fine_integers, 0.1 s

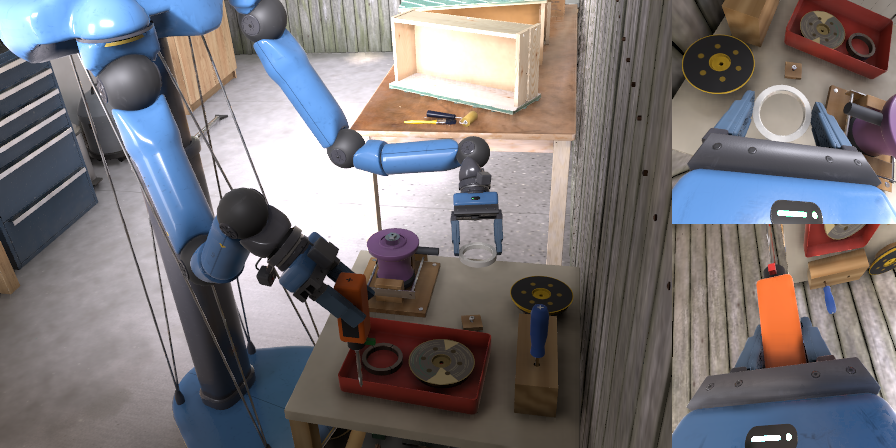R 631 -369 1095, 71 18 -69, -24 97 1, 46. L 644 104 902, 30 -68 -67, -92 -40 0, 78. Base. Camera 1063 -1038 1720, -48 71 -51, 86 50 -11
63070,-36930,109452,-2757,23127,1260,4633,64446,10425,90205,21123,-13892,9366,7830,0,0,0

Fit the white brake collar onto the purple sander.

63021,-36924,109549,-2757,23123,1256,3639,63934,10226,95254,21097,-13809,9462,6832,-11,15,2
